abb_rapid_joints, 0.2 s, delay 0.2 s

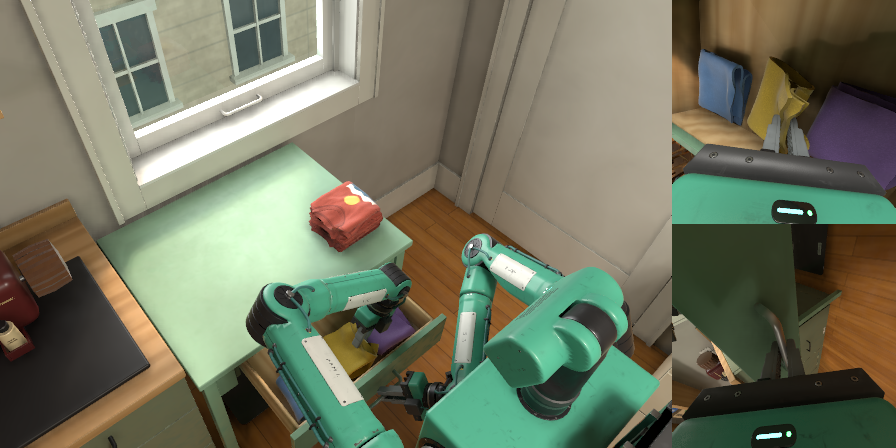R joints 60 21 -125 134 -20 -91 27, 345 9 672, 74 43 -52, -57 -1 -82, 10. L joints 94 -4 -119 90 -87 86 95, 484 -30 694, 3 43 -90, 6 -90 -43, 11. Torso joints 489. Base. Camera -13 468 1912, 52 -43 -74, -64 -77 1
T_ROB_R: MoveAbsJ [60.4,21.2,-125.4,134.1,-20.4,-91.1,26.5], vmax, fine, tool0;
T_ROB_R: g_MoveTo 9.8;
T_ROB_L: MoveAbsJ [93.6,-4.2,-119.2,90.0,-86.7,86.2,95.5], vmax, fine, tool0;
T_ROB_L: g_MoveTo 11.3;
Set_torso [488.9];
Set_base [0.0,0.0,0.0];

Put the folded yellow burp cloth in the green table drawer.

T_ROB_R: MoveAbsJ [60.4,21.2,-125.5,134.1,-20.6,-91.1,26.6], vmax, fine, tool0;
T_ROB_R: g_MoveTo 0.2;
T_ROB_L: MoveAbsJ [92.3,0.5,-118.6,94.5,-91.9,78.1,95.1], vmax, fine, tool0;
T_ROB_L: g_MoveTo 6.3;
Set_base [-0.1,0.0,0.0];
